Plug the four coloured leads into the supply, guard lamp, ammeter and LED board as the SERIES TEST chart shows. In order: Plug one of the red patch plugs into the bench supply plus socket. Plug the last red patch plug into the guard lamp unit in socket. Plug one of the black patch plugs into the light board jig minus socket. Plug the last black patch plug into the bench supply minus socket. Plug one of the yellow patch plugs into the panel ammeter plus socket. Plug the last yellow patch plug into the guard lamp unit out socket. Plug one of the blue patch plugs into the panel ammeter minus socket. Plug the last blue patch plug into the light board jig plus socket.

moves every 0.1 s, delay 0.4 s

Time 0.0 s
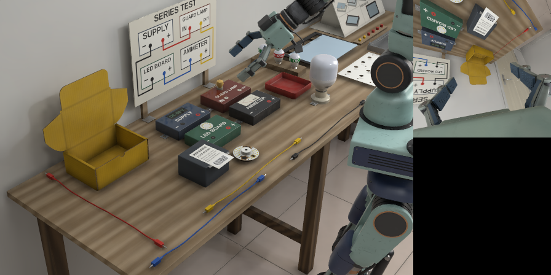C533 R524680633427568495511505401138e629575598

hold
B500502498
B501506493
B503512486
B504518480
B506524474
B507528469
B507531465
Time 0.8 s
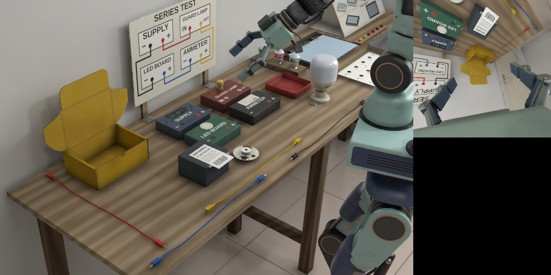C533 R524680634427568496509505401138e629575597

B508533462
B508534462
B508535461
B508532463
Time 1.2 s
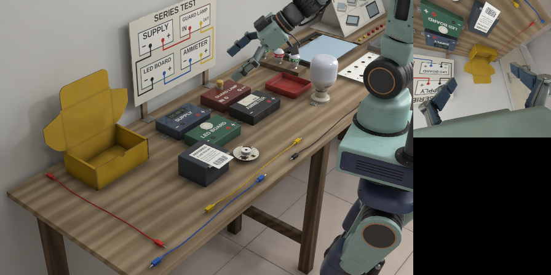C533 R521680634427568502501505400138e623575589

B508530466
B506527470
B505523474
B504517481
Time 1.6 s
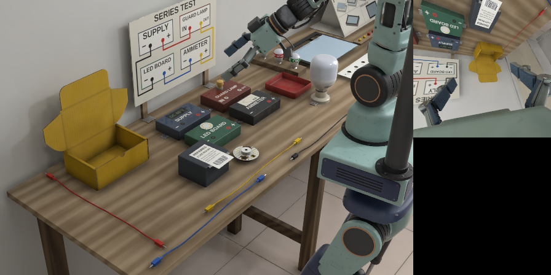C533 R517680634428568511489505401138e613575578

B503511487
B501505494
hold
hold
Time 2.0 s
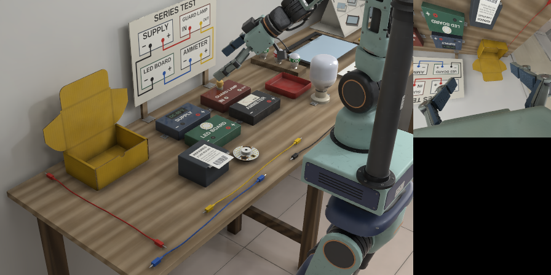C533 R514680635429568517481505402138e604575570

hold
hold
R497502495500499500460
R493504489500497500460
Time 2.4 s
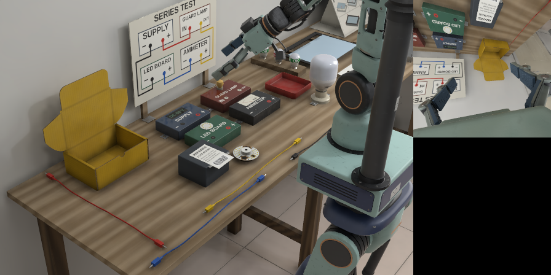C533 R513680636429568519479505402138e601575569

R486507478499491499460
R480509468499486499460
R478510466499483499460
R478509467499482498460
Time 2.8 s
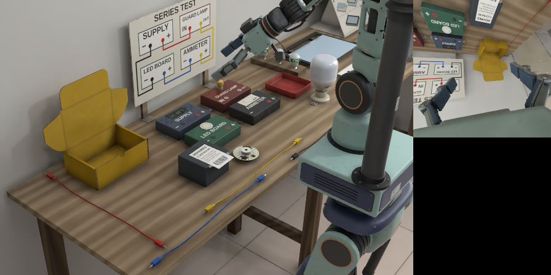C533 R512680634429568518480505402136e601575569

R479509469499482498460
R480509469499482499460
R482508471499482499467
R482508472499482498500
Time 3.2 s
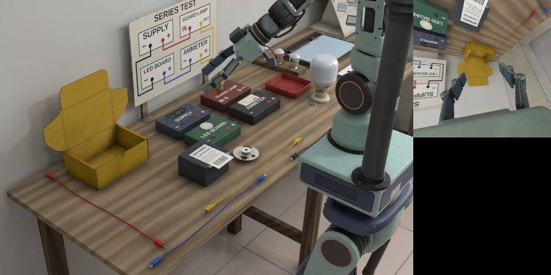C533 R504684621429570502501504400085e598575573

R482509473499481498500
R483510475499482498500
R484511476500482498500
R485511476501482499500
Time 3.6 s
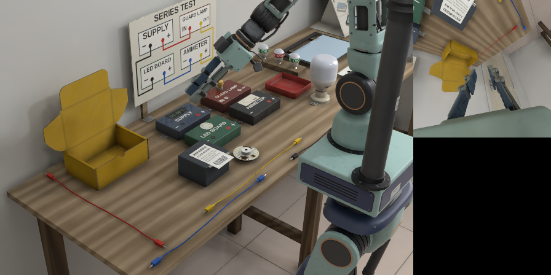C533 R495688608433572481529502404030e590576579

R485512476501482499500
R485513478501482498500
R486514479501482498500
R486515480501482499500
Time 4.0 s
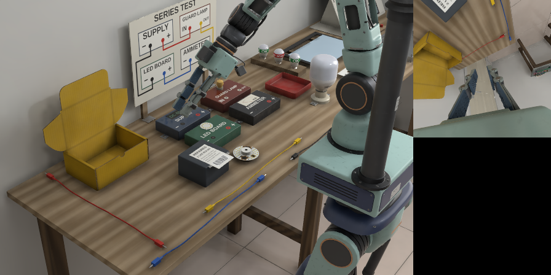C533 R487693597444574464555500416030e580579587

R487515481500482499500
R487514483500482499500
R486514484501482499500
R486514484501482499500
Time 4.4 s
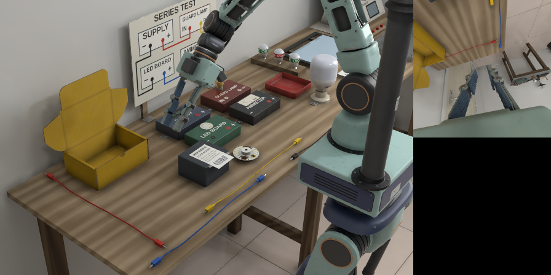C533 R481699587458576451576500435030e569584593

R486514483500482498500
R486515484499483498500
R486517484498483498500
R487519484498483498500
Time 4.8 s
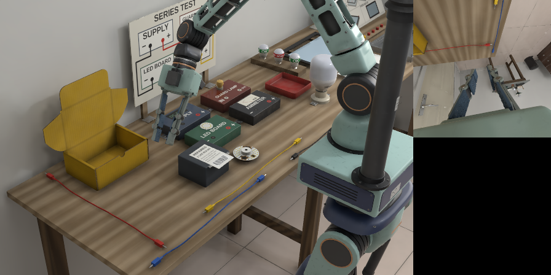C533 R475706579475577442591498458030e556591598

R489520485498483499500
R491520485499482500500
R492519485500482500500
R493520485500483501500
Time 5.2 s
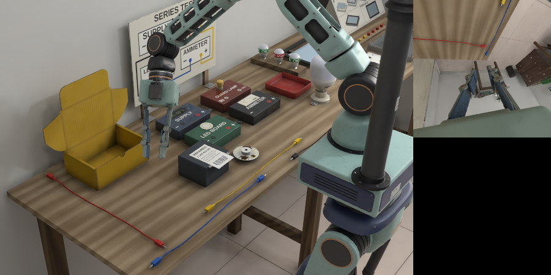C533 R469713572495577436599494485030e541603600

R494519486500483502500
R496519486500482502500
R496519486500482502500
R497520486500483503500
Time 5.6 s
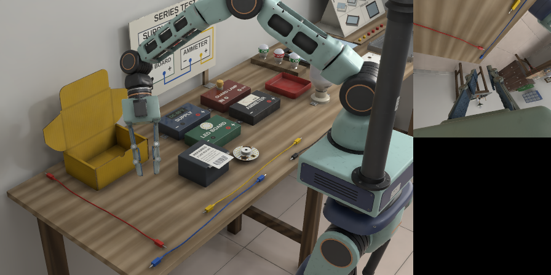C533 R464722565514576437599493513030e528618598

R498522486500483503500
R499525485500482503500
R501530485500484503500
R503531486500486503500
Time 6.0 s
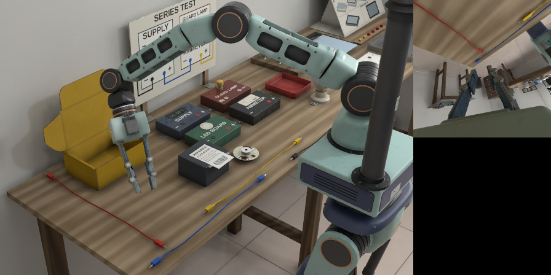C533 R463730559529577442592496540030e520631593

R504528489500490502500
R504521493501495501500
R503512497
R501505499
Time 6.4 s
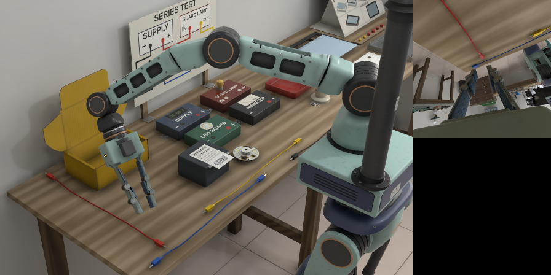C533 R463742552539578451579499562030e514645586

hold
hold
hold
R504505497
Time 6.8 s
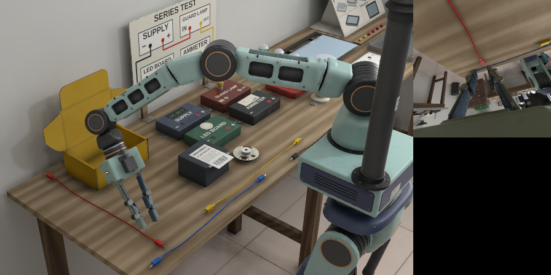C533 R464750550542579455574499568030e512652582

R508511494
R510517493499499500500
R510521493
R508521494
R505518495
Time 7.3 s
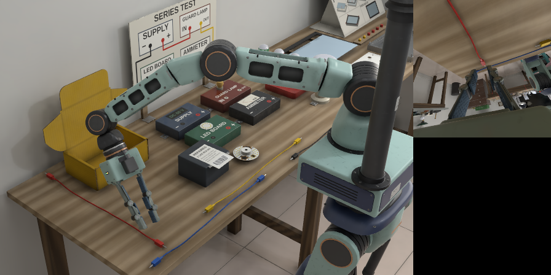C533 R465751549542579455574500567030e512652582

R502512497
R501506499
R500503500
R500503500500500501470
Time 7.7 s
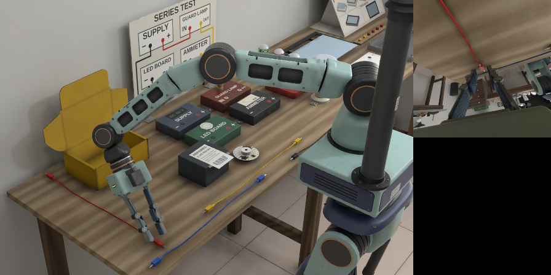C533 R469760546542578454573500568030e511654582

hold
hold
hold
R499502499500500500500
